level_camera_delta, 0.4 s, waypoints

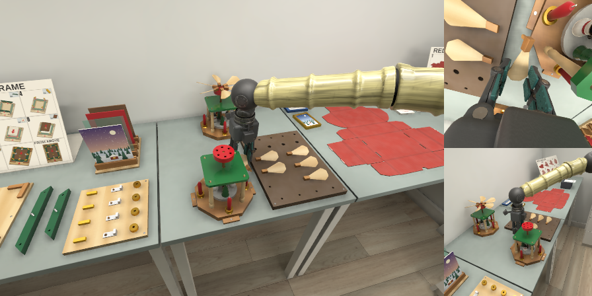R 67 513 552, 0 100 1, -96 0 -29, 38. Camera 575, 0 66 75, 100 0 0

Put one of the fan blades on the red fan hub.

R497407504499532500495
